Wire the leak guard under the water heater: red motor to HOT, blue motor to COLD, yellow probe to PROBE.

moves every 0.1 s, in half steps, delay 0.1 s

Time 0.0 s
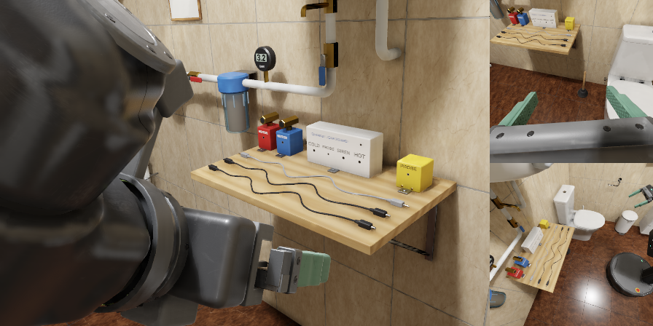C521 R500548324543555571587496450110e435431298

hold
B502503500
B506509500
R498500504 B512518500
B519528500
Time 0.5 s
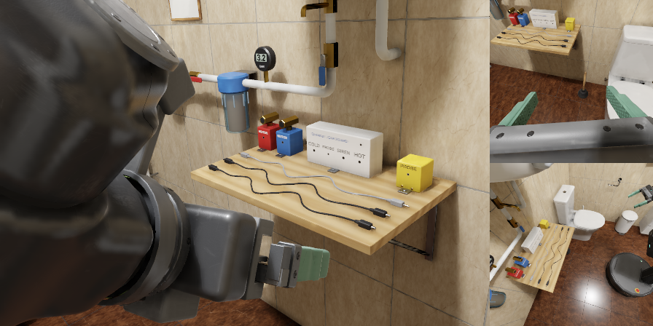C521 R500548326543555571587496450110e435431300

B525537500
B529544499
B532549499
B535552500
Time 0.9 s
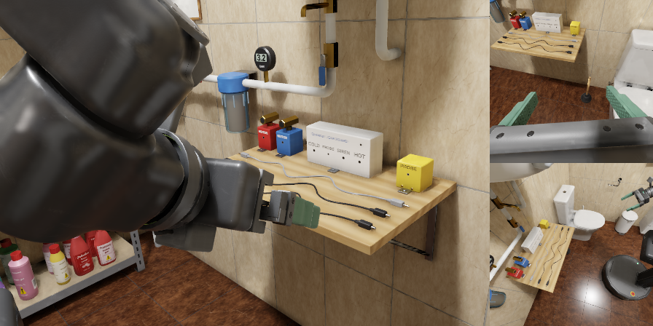C521 R502548347543555571587496450110e436431318

B537555500
B538556499
B537555499
B535553500
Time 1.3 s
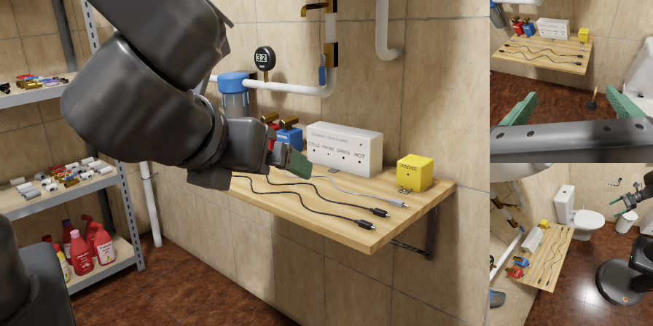C521 R504548375543555571586496450110e438431345

B532549500
B528543500
B524535500
B518527500
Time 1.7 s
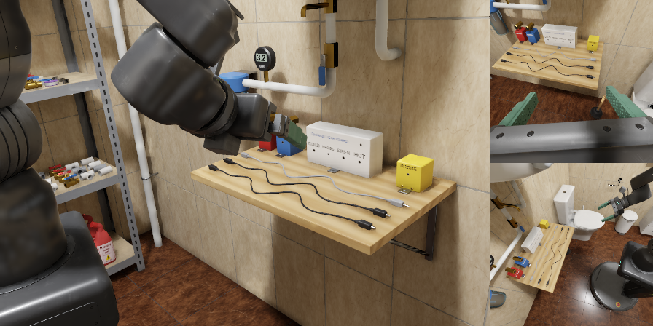C521 R506548399543556571586496450110e440431370

B512518500
B506509500
hold
hold
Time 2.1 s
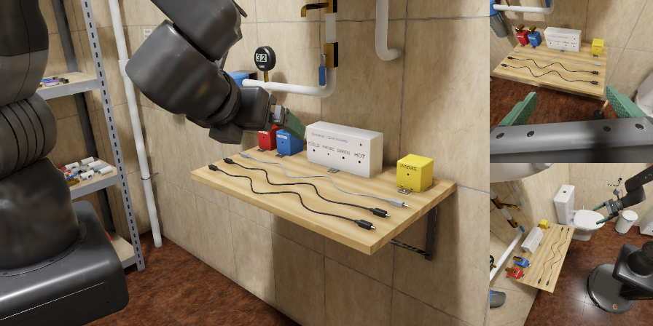C521 R506548407544556571586496450110e441431381

hold
hold
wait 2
Re490504504
Re482508506
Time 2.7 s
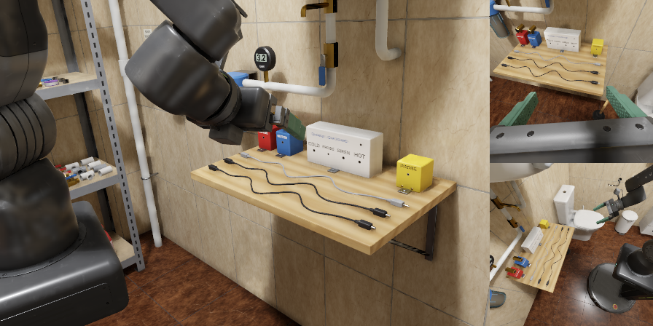C521 R506548406543555571586496450110e441431380

R498496502e474512507
Re470516509
Re466520511
Re460526511
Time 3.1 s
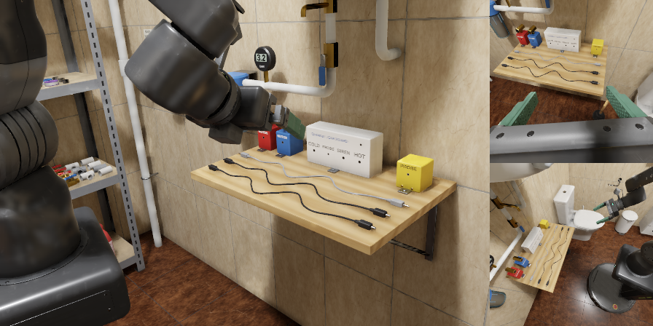C521 R506548406543555571586496450110e436434382

R500498500e456530513
Re454534513
Re454536513
Re456538513
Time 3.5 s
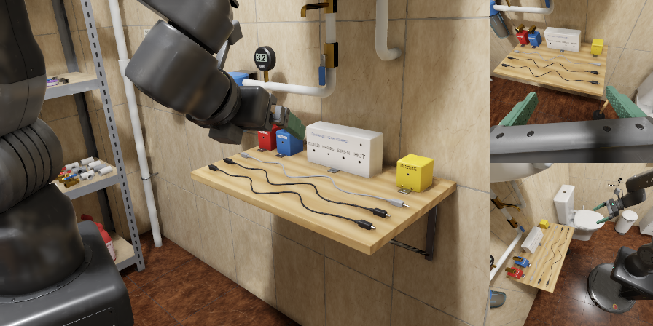C521 R506548406543555571586496450110e427440385

Re458538511
Re460538511
Re462540509
Re464540509
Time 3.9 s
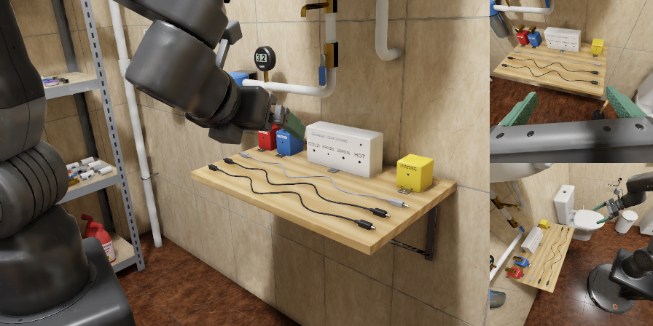C521 R506548406543555571586496450110e418448387

Re468538507
Re474534505
R500500502e478530506
Re482526504
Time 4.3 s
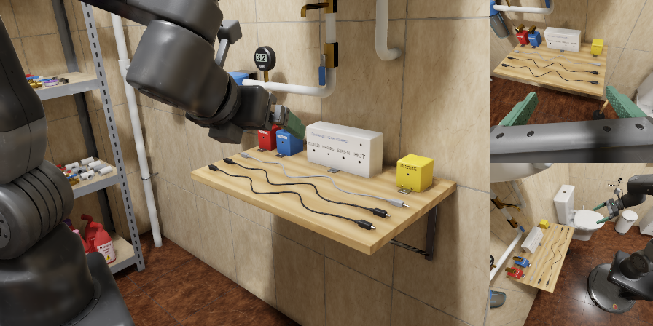C521 R506548406543555571586496450110e411456389

R500502500e488520504
Re492512502
hold
hold
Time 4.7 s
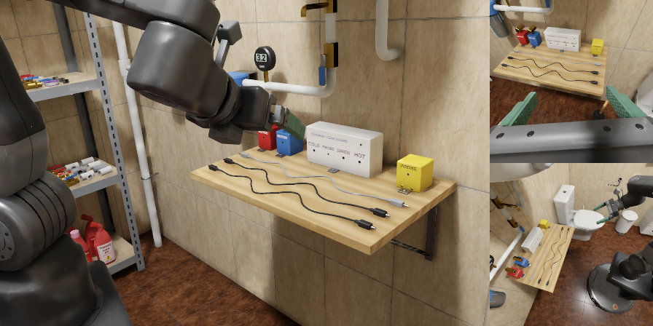C521 R506548406543555571586496450110e408460389

R500502506500500500460
R501508526500500502460
R505514550500500502460
R507518574500500502500
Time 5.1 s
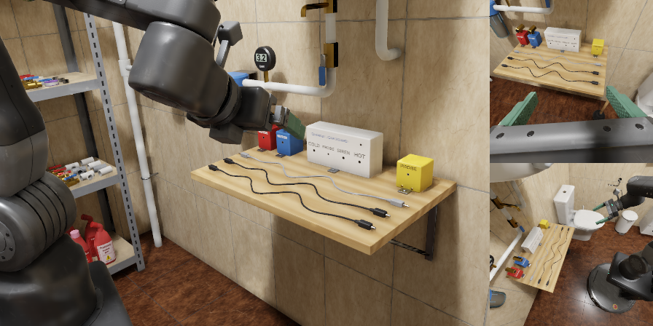C521 R506549408543556571586497450110e408460389

R508522588500500504460
R510524596498500504460
R510526598498500502466
R508524598500500502500
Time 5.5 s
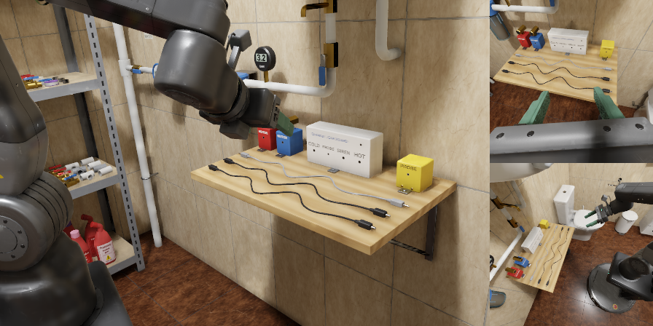C521 R508553426542557571587499450070e410460388

R510524596500502502500
R512522596500504502500
R510524596500504502500
R510524596502506500500
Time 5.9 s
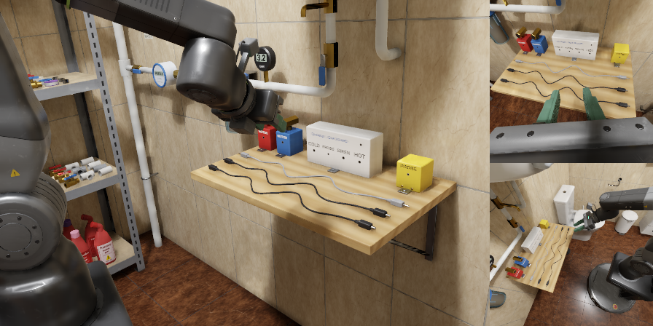C521 R511559447542559570586500449036e418461390

R512522596502508500500
R510520590502508500500
R508518582502506498500
R507516564502506498500
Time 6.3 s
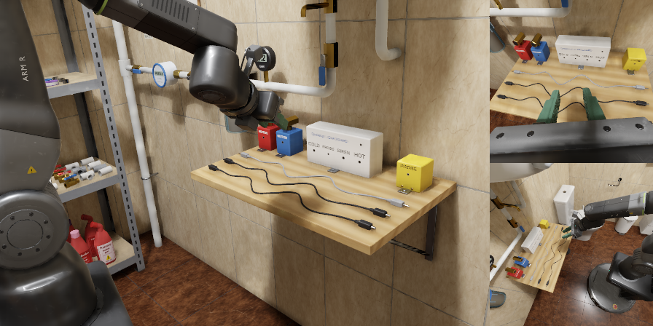C521 R513564467545558568583501445036e427462398

R507510548502506498500
R504504524
hold
hold
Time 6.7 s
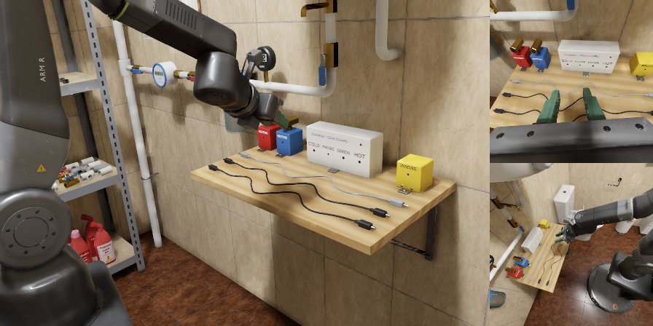C521 R514567478548557567581500441036e432463404

hold
R500498500
R498502508498496500500
R492510522496488502500
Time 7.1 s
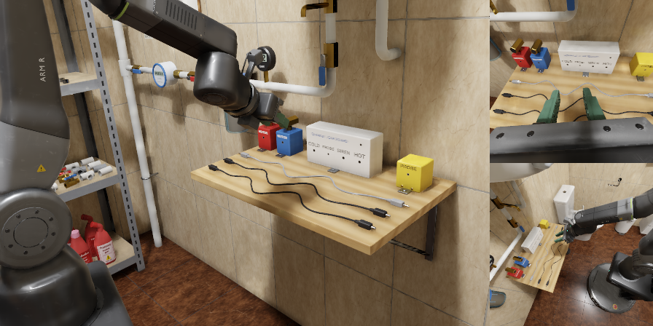C521 R515566478548557567581500442036e432463404

R487520540496478504500
R485528552496470504500
R483532558496466504500
R481532558496464504500
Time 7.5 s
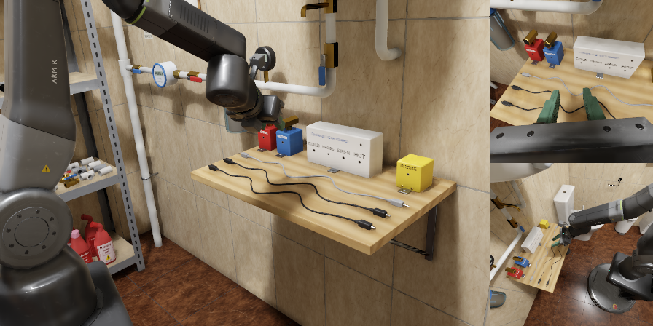C521 R512571487534560572590500457036e437465409

R481530558498464504500
R481528558498464504500
R481528558498464502500
R481530556500464502500
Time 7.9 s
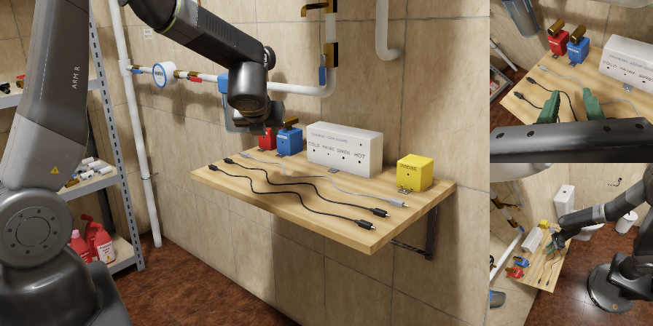C521 R508578500513563577598502482036e447470418

R481530556502464502500
R481528554502464502500
R481526554502466502500
R481526554504466500500
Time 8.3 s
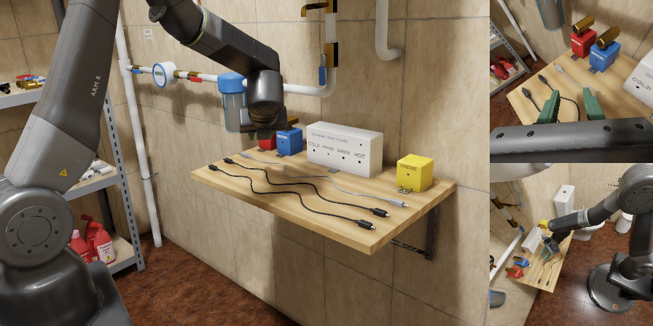C521 R504585512491563577600504508036e456478428

R483526554506464500500
R483526552506464500500
R483526548506466498500
R483522546506470498500
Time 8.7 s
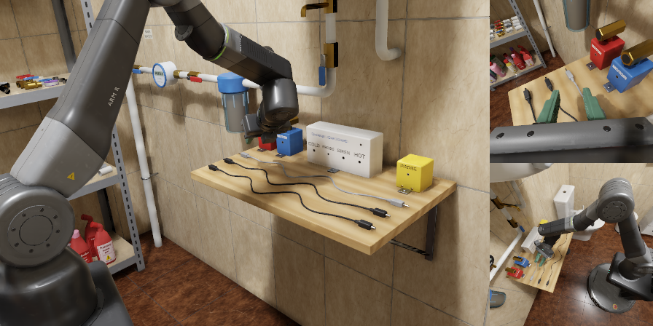C521 R501591524471560574594503534036e464487438

R487518538506474498500
R489514528506480500500
R494508516504488500500
R496502506
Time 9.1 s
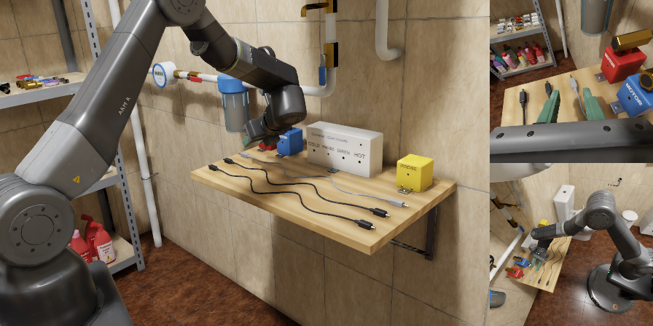C521 R498595531459558571587501550036e468496446

hold
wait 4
R500498498
R500496498
hold
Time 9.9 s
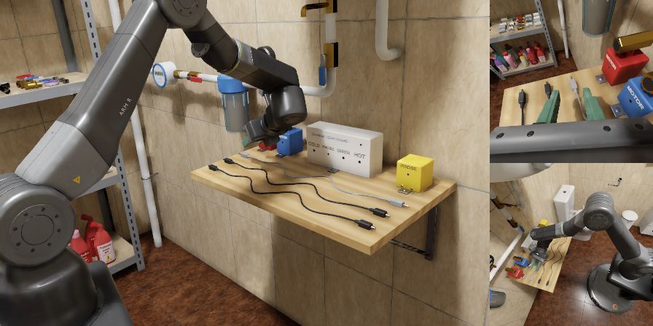C521 R498595532458557570586500551036e469497446

hold
hold
R492508510502494500500
R486518524502490500500
R481528536502488498500
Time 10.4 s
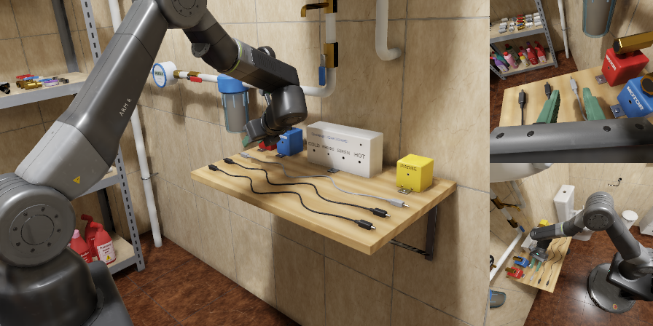C521 R498595533457557570585500552036e469497447

R479528540502486498500
R477532538502488500500
R481536532500490500500
R488530518
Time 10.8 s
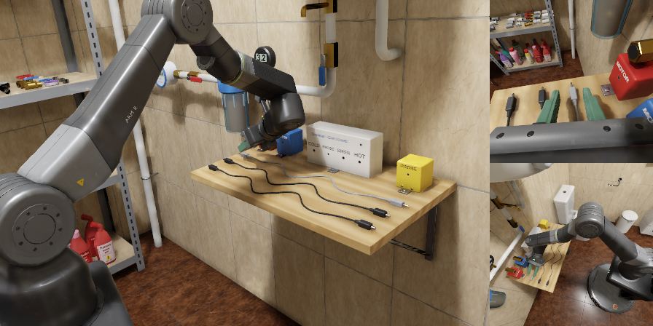C521 R493602541451557566580499560036e470505454

R492518508500498502500
hold
R500500498500500500500
hold
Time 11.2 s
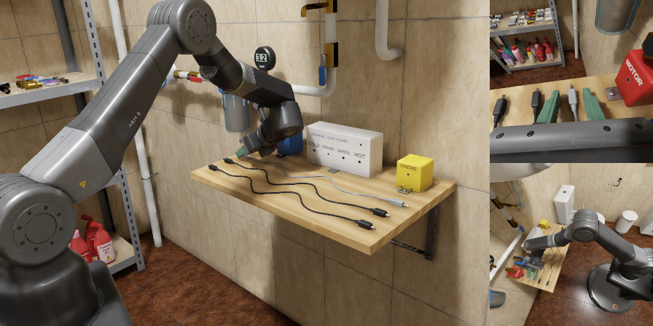C521 R492607544449556565578500562036e471509458

hold
R498498498500500500464
hold
hold
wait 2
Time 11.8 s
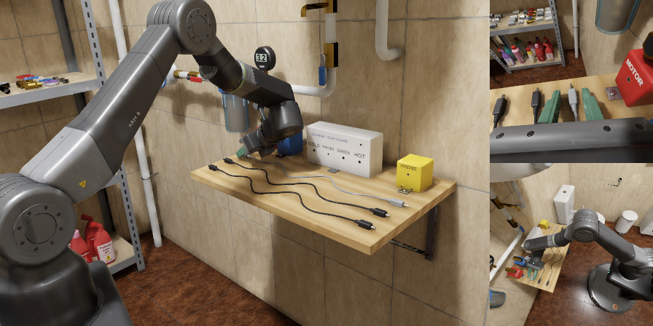C521 R492607544449557564578500562022e471509458

R500498498
hold
hold
R510484488502508502500
R520470480502518502500
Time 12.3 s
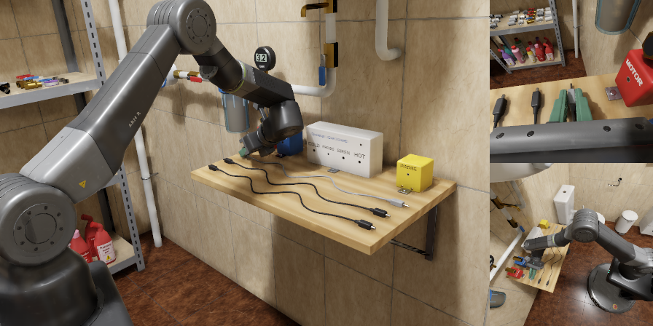C521 R492607544449557565579500562012e471509458

R531464473502526504500
R533470471502532508500
R537476469502536510500
R537482469502538510500
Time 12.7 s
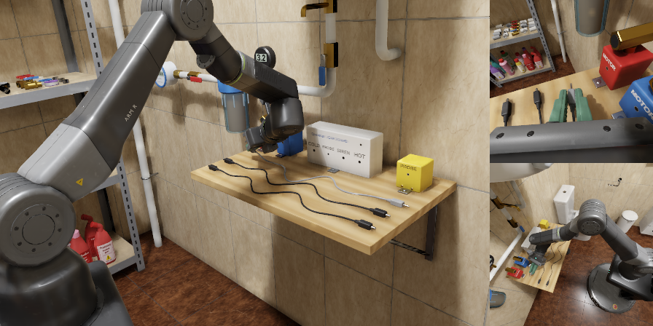C521 R499600538461554575590503544012e471502451

R539488467502538510500
R539492465500538510500
R541496463500538510500
R539498463500536510500
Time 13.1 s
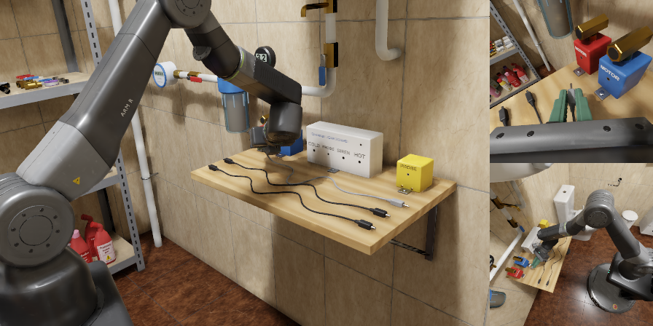C521 R507598531480551584598510517012e471497444

R541498463500536512500
R541496463500538510500
R541498461498538510500
R539498461498538510500
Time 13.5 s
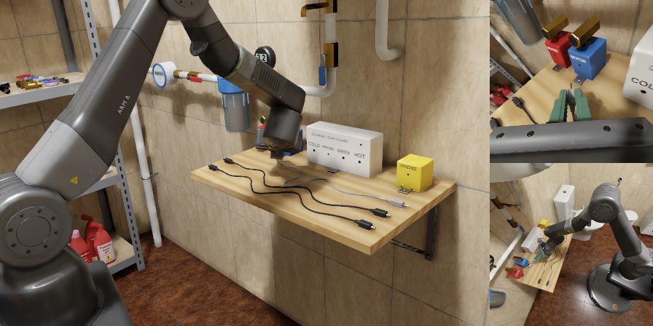C521 R516598524499550586598518490012e471493439

R539500461500536510500
R541500459500536510500
R543498459500538508500
R541498459500538508500
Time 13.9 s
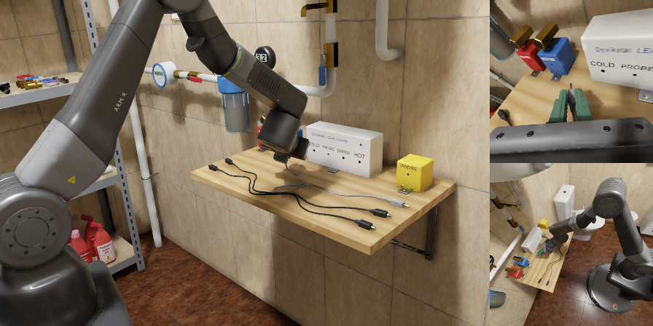C521 R525598515519552584590526464012e471490434

R543500459500538510500
R543500459500538510500
R543498465500534508500
R542498475502530506500
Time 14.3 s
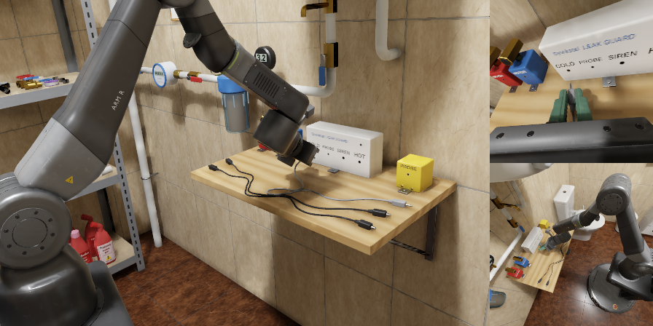C521 R534599507537554576574531441012e471488431

R540498491504524504500
R534498503502518500500
R520496504
hold
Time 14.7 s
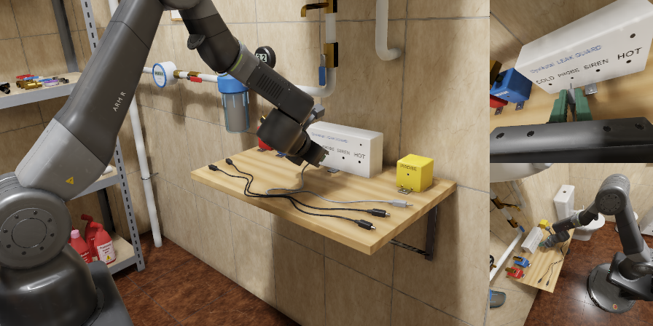C521 R542599505548554570563534430012e472489430

R500498500502500500500
hold
hold
R498498498500500500500
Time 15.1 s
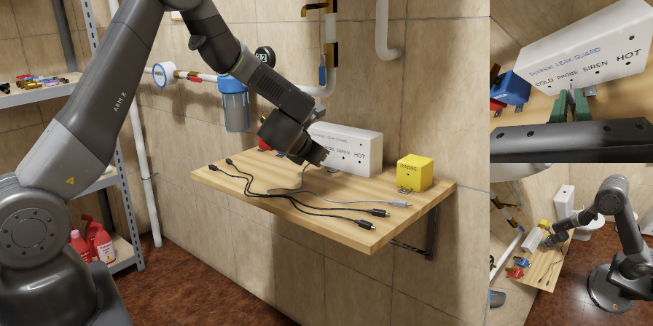C521 R543598506548553570563534430012e472489431

hold
R500498500
R502498500
R504498502
R506498504
R508498506
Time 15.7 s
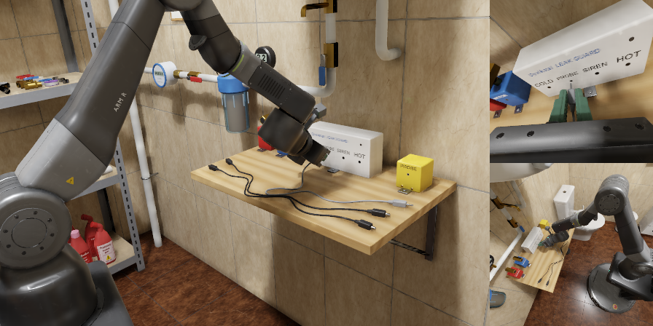C521 R543598506548553570563534431012e472489431

R508498506
R508498506
R508496508
R510496508
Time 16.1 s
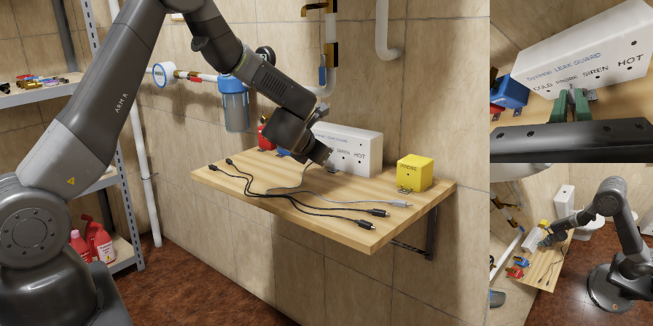C521 R545599507548554570563534430012e473490432

R512496510
R510496510
R512496512
R514496512
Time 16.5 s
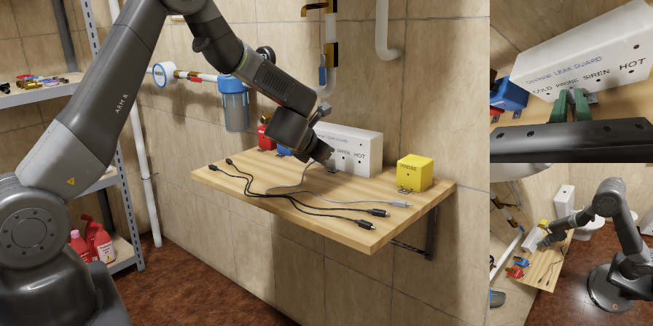C521 R546599508547554570563534430012e473491433

hold
hold
R504496504
R500496502
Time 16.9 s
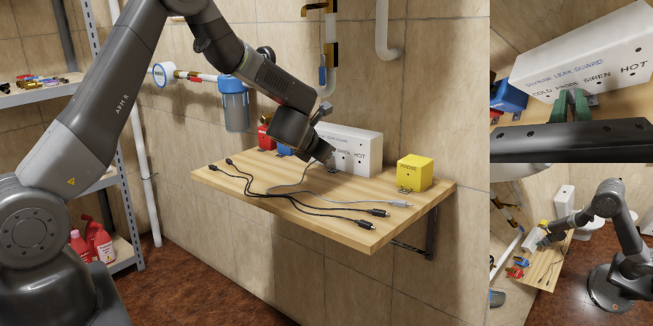C521 R547599509547554570563534430012e473491434

R498496500
R498496498
R498496498
hold
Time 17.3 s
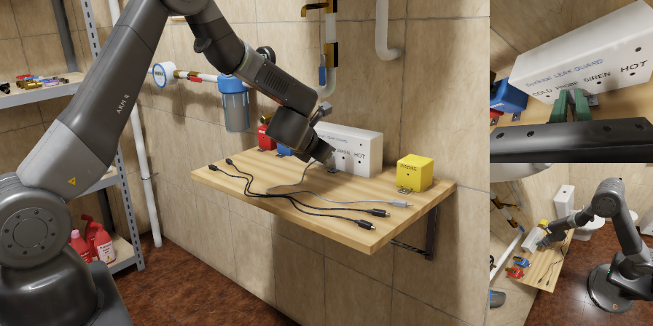C521 R547599509548554570563534430012e473491433

hold
R498496498500500500524
hold
hold
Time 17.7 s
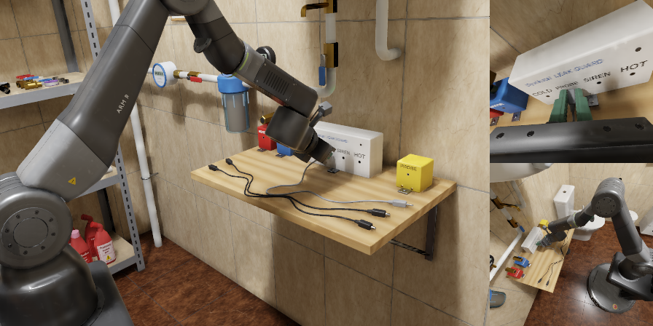C521 R547599509548554569563534430012e473491433

hold
hold
hold
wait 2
R488488486498506500500
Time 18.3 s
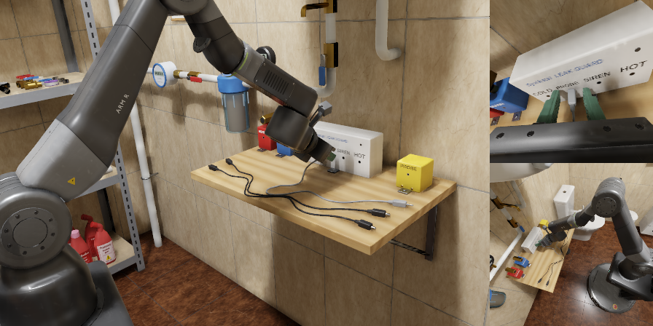C521 R547598509548554570563534430036e473491433

R479478472496512500500
R479474462494522500500
R487482458490530500500
R493486456490534500500
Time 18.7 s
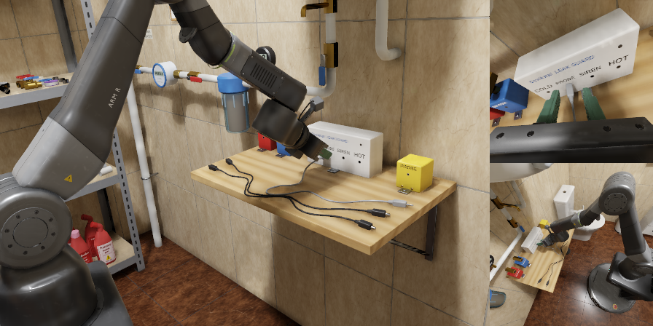C521 R543595503556556561554532422036e468486431

R497490452490536500500
R501492450490536500500
R505496450490536500500
R507496452490536500500
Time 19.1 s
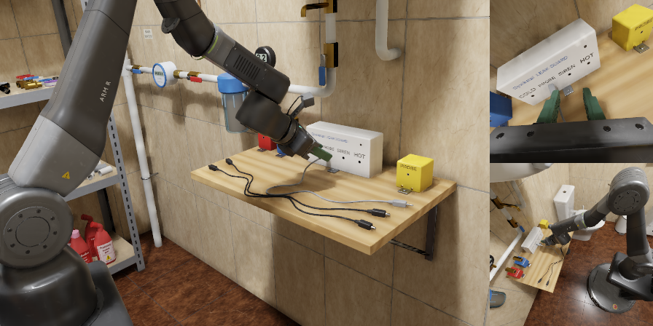C521 R543593493569560541532525409036e462482430

R509498452490536500500
R509498450490536498500
R509500450490536498500
R509500454490536500500
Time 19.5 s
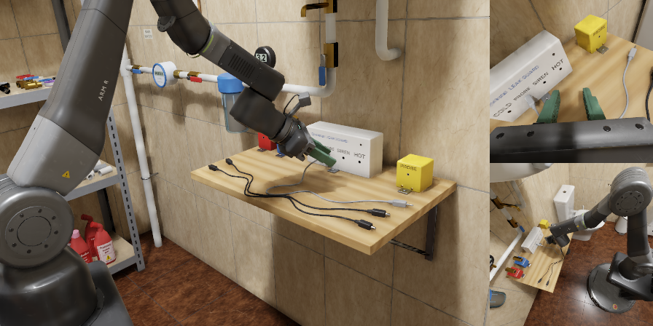C521 R545592482577562517507518402036e460481431

R511500454492536500500
R511500454492536500500
R511502454490536500500
R511504456490536500500
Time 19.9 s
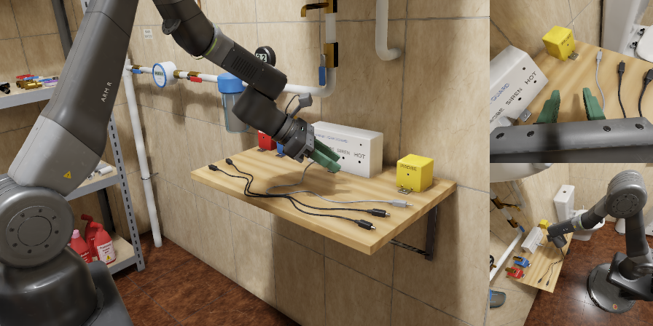C521 R548593473578562492481512403036e461483433

R511504456492536500500
R511502458492538500500
R511502458492538500500
R511504460494536500500
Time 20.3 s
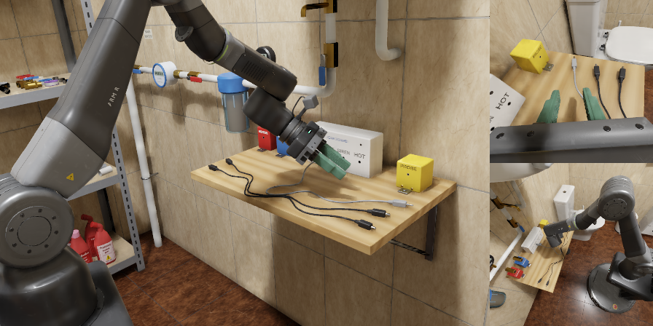C521 R550594464572561468455506411036e465487436

R509504462494534500500
R509504464494534502500
R509502466494532502500
R507502474496524500500
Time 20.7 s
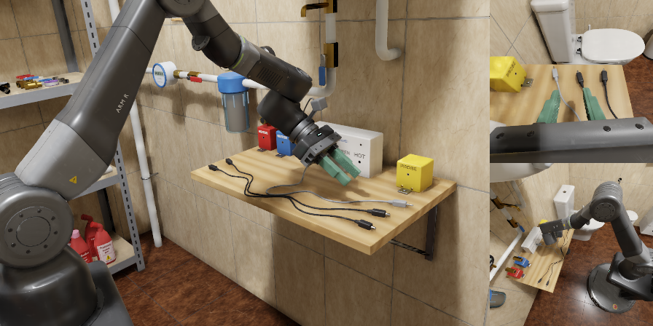C521 R553595456561560448434502425036e470492438

R502502482496518500500
R500500490498510500500
hold
hold
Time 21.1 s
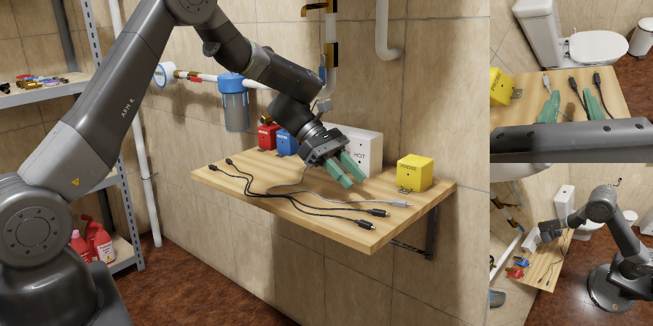C521 R553596453555559440426500433036e474495439

R498498498
R500500496500498500500
R510504486500490498500
R521510472500480496500
R529518463500474496500
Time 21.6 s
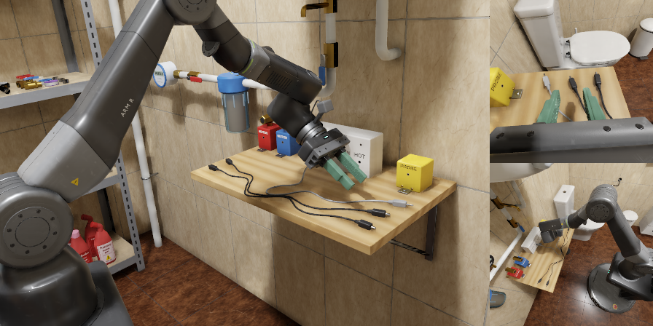C521 R554596452557558442428501430036e474495438

R531524461500470498500
R529534467500470500500
R522540474500476502500
R512536484500486504500
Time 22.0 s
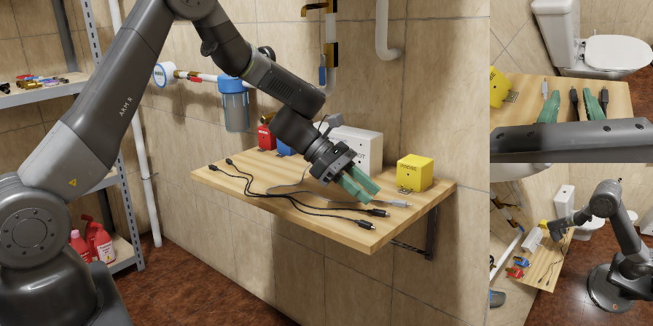C521 R561601445568557455444502417036e476493433

R506524492
hold
hold
R498498500
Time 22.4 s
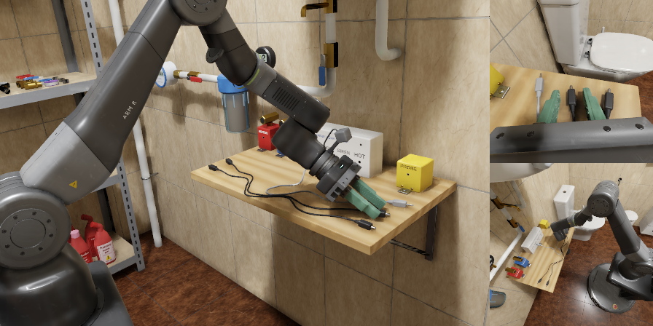C521 R563607442570558459449500414036e479495432

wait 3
R498498498498500500464
hold
R498498500500500500500
hold
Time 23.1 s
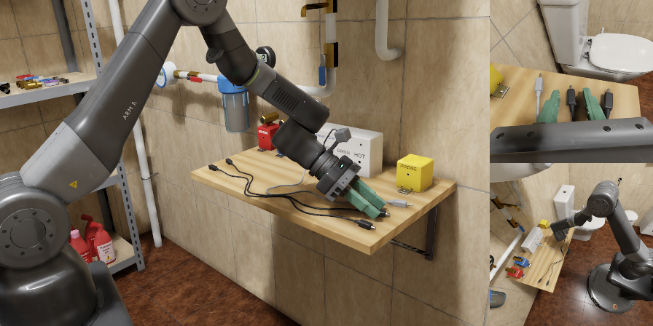C521 R563607442570558458449500414036e479495433

hold
hold
hold
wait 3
R500486510502494498500
